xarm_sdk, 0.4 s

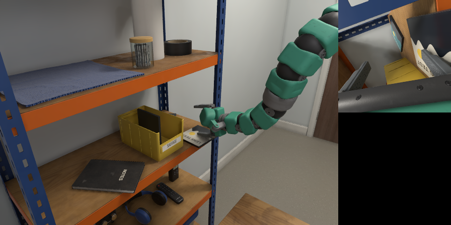R 670 248 77, 97 -4 -25, -24 11 -96, 109. Camera 120 1005 537, 63 -66 -41, -73 -68 -4
arm.set_servo_cartesian([669.8, 247.8, 76.6, -104.4, 5.8, -93.7])
arm.set_gripper_position(842)

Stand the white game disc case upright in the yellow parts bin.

arm.set_servo_cartesian([665.1, 248.7, 73.6, -105.1, 5.5, -94.2])
arm.set_gripper_position(850)
